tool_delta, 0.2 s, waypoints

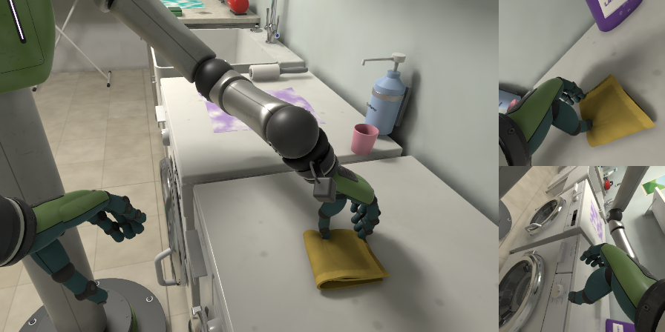R -156 346 280, 46 89 8, 0 -9 100, 73, tips 15 3 124, 21 91 125, 4 90 125, -13 91 122, -27 93 108. L 185 425 423, 4 100 0, -99 4 -13, 46, tips 14 -16 124, 21 -77 125, 4 -77 125, -13 -78 121, -28 -80 110. Camera 1300, 3 57 82, 100 -5 0

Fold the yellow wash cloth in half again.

R500500500500500500501t500500500i500500500m500500500r500500500l500500500 L499500483500500500502t500501500i499499500m499499500r500500500l500500500
